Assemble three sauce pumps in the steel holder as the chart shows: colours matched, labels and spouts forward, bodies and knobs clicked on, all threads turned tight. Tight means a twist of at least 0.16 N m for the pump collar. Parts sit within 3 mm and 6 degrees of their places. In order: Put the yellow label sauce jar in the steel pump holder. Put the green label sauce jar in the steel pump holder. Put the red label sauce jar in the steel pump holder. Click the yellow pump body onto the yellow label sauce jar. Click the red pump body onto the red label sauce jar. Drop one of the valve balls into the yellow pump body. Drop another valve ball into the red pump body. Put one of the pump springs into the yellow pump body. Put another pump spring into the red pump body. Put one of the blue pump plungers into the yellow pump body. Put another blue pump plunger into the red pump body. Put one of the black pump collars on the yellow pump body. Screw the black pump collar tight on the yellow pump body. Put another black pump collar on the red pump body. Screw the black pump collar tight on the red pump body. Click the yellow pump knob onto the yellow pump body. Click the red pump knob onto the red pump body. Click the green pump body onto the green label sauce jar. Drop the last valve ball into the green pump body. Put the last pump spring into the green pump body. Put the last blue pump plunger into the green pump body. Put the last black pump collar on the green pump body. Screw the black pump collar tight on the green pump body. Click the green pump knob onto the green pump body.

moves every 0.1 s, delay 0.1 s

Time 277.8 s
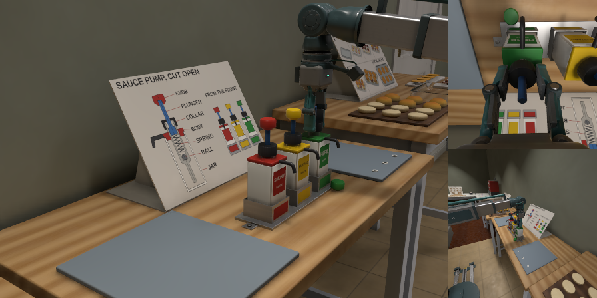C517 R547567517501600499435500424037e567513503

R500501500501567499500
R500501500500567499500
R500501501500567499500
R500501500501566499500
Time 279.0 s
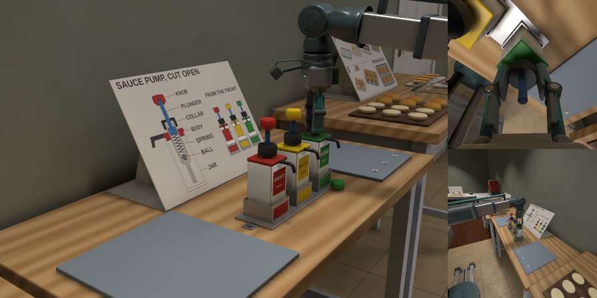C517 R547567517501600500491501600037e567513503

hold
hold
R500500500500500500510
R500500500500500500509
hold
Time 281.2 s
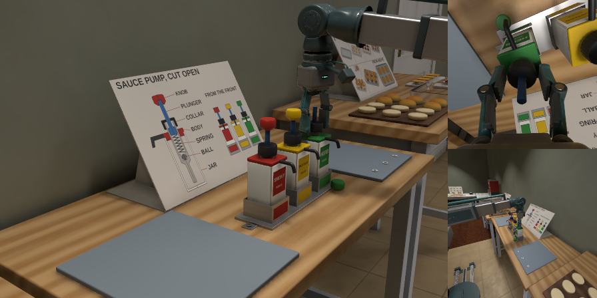C517 R547567517501600500431500428046e567513503

R500500500499434501500
R500500500499434501500
R500500500500434501500
R500500500500433500500
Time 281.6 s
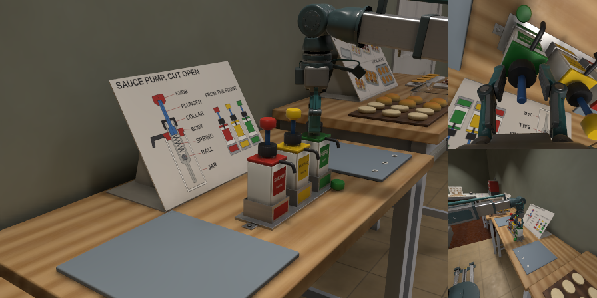C517 R547567517501600499495499400046e567513503

R500500500500433500500
R500500500500433500500
R500500500499434501500
R500500500499434501500
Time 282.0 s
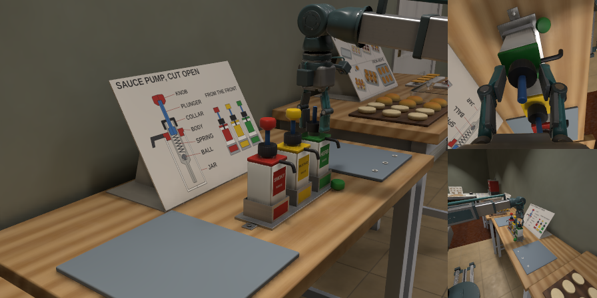C517 R547567517501600500577499437046e567513503

R500500500499434500500
R500500500500433500500
R500500500500446500500
R500500500500468501500
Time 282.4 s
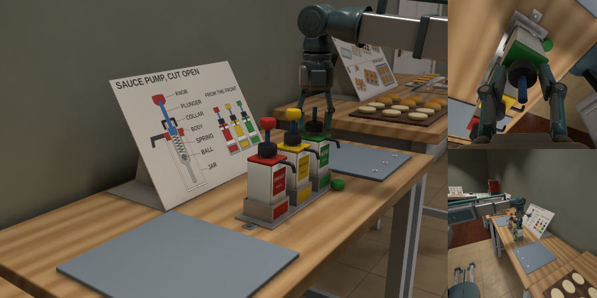C517 R547567517501600499599499513046e567513503

hold
R500500500500497500500
R500500500500499500485
R500500500500500500500
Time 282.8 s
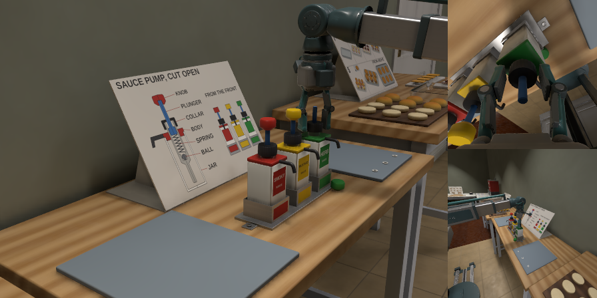C517 R547567517501600499595499531046e567513503

hold
hold
hold
hold
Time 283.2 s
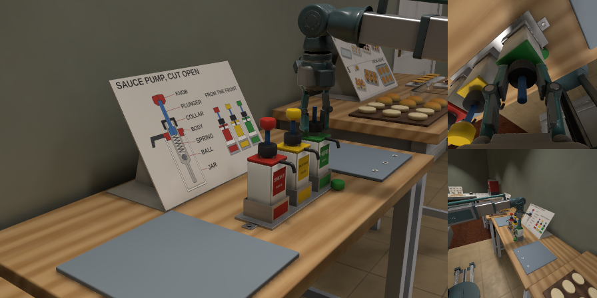C517 R547567517501600499595500531037e567513503

R500500500500512500493
R500500500500534500504
R500501500500554499500
R500501500500564499500
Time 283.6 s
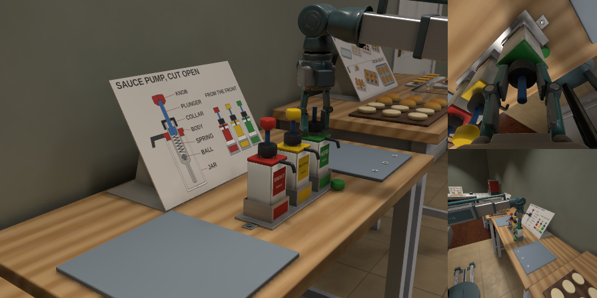C517 R547567517500600499600500508037e567513503

R500501500501566499500
R500501500501566499500
R500501500500566499500
R500501500500567499500
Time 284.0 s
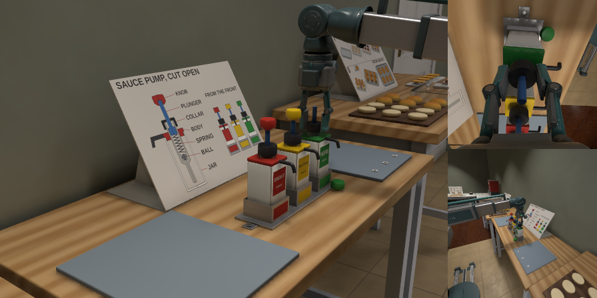C517 R547567517501600500574499433037e567513503

R500501500500567499500
R500501500500567499500
R500501500500566499500
R500501500500566500500
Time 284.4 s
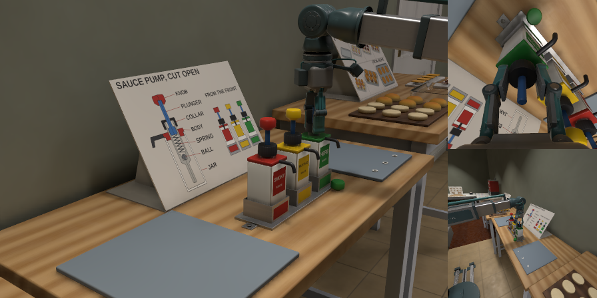C517 R547568517501600499501499400037e567513503

R500501500501566500500
R500501500501567500500
R500501500500567499500
R500501500500567499500
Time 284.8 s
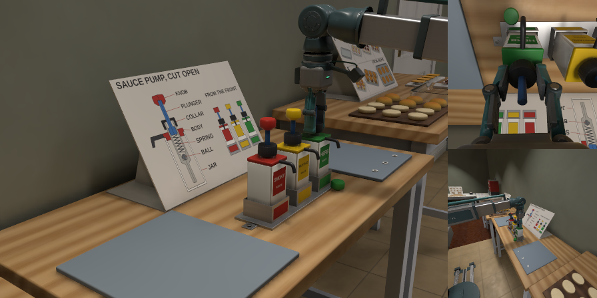C517 R547568517500600499427500431037e567514503

R500501500500567499500
R500501500501567499500
R500501500501566499500
R500501500501566499500
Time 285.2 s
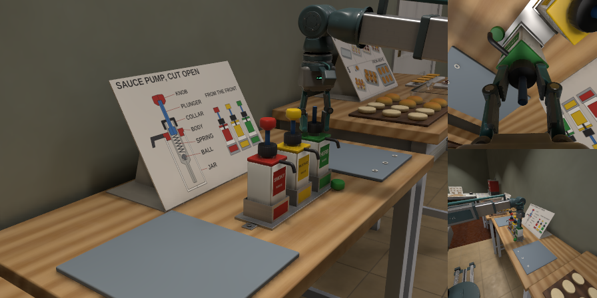C517 R547568517500600499400500507037e567514503

R500501500500567499500
R500501500500567499500
R500501500500567499500
R500501500500566499500
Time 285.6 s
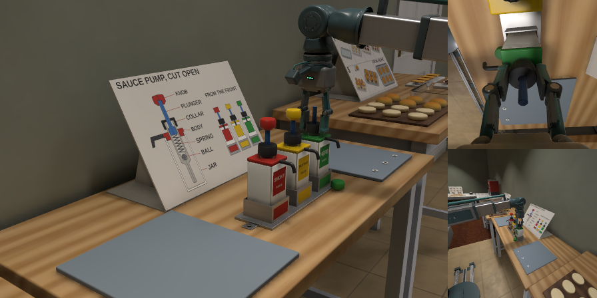C517 R547568517500600500438501578037e567514503

R500501500500554499500
R500500500500532500500
R500500500500513500500
hold
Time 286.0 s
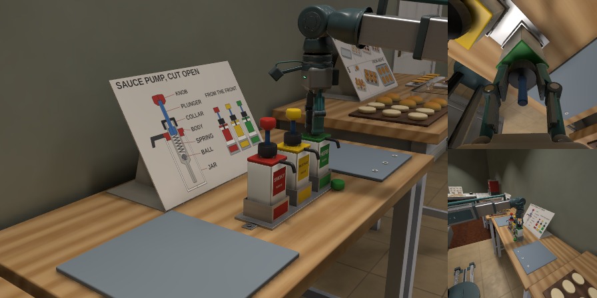C517 R547568517501600500490500600037e567514503

hold
hold
R500500500500500500510
R500500500500500500509
hold
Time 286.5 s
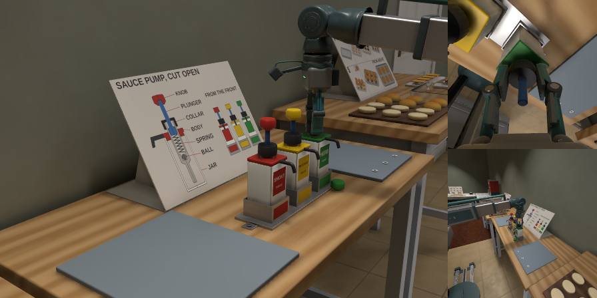C517 R547568517501600500492500600040e567514503

hold
hold
hold
R500500500500488500500
R500500500500466500500
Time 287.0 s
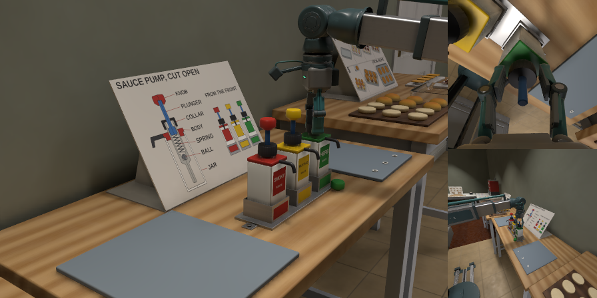C517 R547568517501600500488500599046e567514503

R500500500499447500500
R500500500499437500500
R500500500499434500500
R500500500500433501500
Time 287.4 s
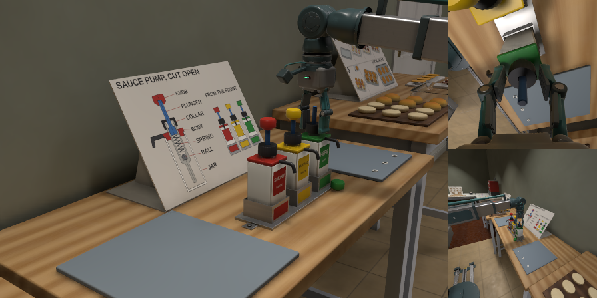C517 R547568517501600499426501568046e567514503

R500500500500433501500
R500500500499434500500
R500500500499434500500
R500500500499434500500
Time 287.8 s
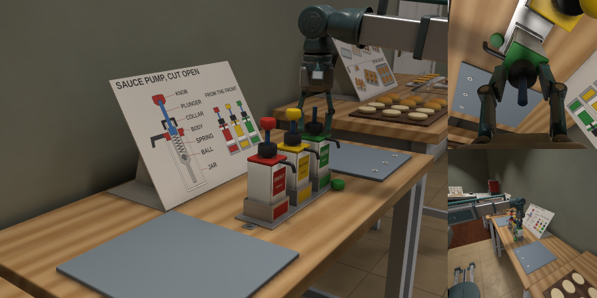C517 R547568517501600499400501492046e567514503

R500500500500433501500
R500500500500433501500
R500500500500433500500
R500500500499434500500
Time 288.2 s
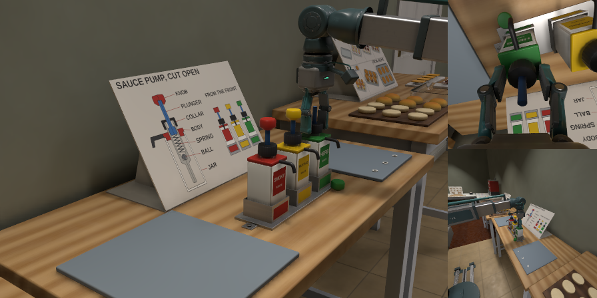C517 R547568517500600500439500421046e567514503

R500500500499434500500
R500500500499434500500
R500500500500433501500
R500500500500433501500
